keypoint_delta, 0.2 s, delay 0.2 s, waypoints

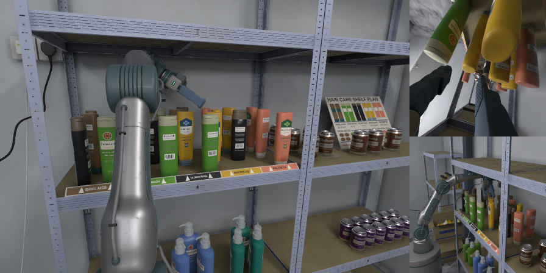R -15 66 893, 82 57 8, -10 0 99, 52. Base. Camera 1333, 0 22 98, 100 -1 0

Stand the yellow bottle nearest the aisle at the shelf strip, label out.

R526514501488517498487518498 B500501500
